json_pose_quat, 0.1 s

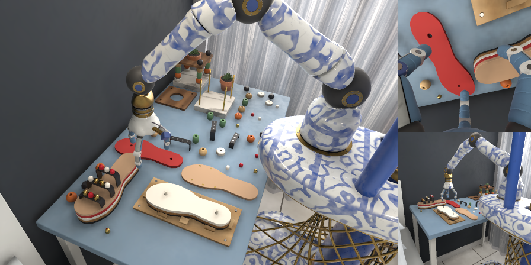R 544 211 853, 0 0 -100, 72 70 0, 113, tips 0 -65 146, 55 32 146, -56 32 147. Base. Camera 145 742 1490, 29 -70 -65, -90 -43 6
{"arm": {"position": [0.544, 0.211, 0.853], "rotation": [0.003, 0.388, 0.922, -0.001], "gripper": 0.113, "thumb": [0.000, -0.065, 0.146], "index": [0.055, 0.032, 0.146], "middle": [-0.056, 0.032, 0.147]}, "base": [0.000, 0.000, 0.000]}

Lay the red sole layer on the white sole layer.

{"arm": {"position": [0.588, 0.183, 0.852], "rotation": [0.006, 0.388, 0.922, 0.000], "index": [0.056, 0.032, 0.146], "middle": [-0.056, 0.033, 0.146]}}
